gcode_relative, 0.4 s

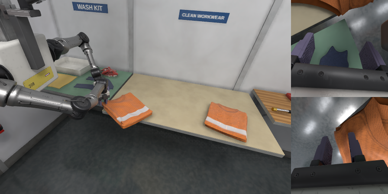R 324 230 860, -7 -6 -100, 73 68 -9, 36. L 278 363 870, 37 -40 -84, -73 -69 0, 94. Base. Camera 703 -648 1555, -4 82 -57, 100 8 5

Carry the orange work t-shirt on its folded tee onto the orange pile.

T1 G91 G1 X3.5 Y-14.5 Z23.5 A4.3 B0.5 C0.0 S39.6
